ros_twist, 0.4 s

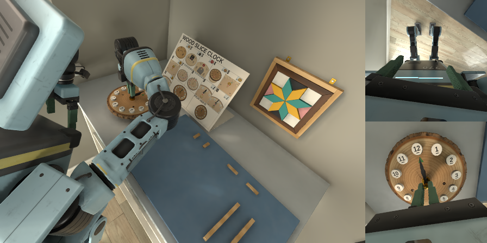R 589 -64 91, 0 0 -100, -46 -89 0, 12. L 285 -26 176, -38 1 -93, -22 -97 8, 110. Base. Camera 62 -487 624, 66 20 -73, 41 -91 12

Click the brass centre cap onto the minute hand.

right_twist: {linear: {x: 0.001, y: 0.000, z: 0.008}, angular: {x: 0.00, y: 0.00, z: 0.00}}
right_gripper: {position: 0.024}
left_twist: {linear: {x: 0.000, y: 0.000, z: 0.000}, angular: {x: 0.00, y: 0.00, z: 0.00}}
left_gripper: {position: 0.110}
cmd_vel: {linear: {x: 0.000, y: 0.000}, angular: {z: 0.000}}
